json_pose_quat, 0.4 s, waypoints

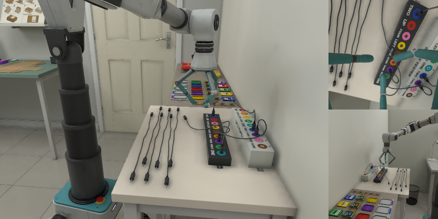R 546 -43 115, 3 0 -100, 100 -1 3, 48, tips 0 -30 167, 26 15 168, -26 15 167. Base. Camera 611 -817 426, -24 90 -38, 97 25 0
{"arm": {"position": [0.546, -0.043, 0.115], "rotation": [0.009, 0.709, 0.705, 0.010], "gripper": 0.048, "thumb": [0.000, -0.030, 0.167], "index": [0.026, 0.015, 0.168], "middle": [-0.026, 0.015, 0.167]}, "base": [0.000, 0.000, 0.000]}

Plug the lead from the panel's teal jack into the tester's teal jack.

{"arm": {"position": [0.495, 0.044, 0.103], "rotation": [-0.060, 0.856, 0.512, -0.036], "index": [0.027, 0.015, 0.167], "middle": [-0.027, 0.016, 0.167]}}
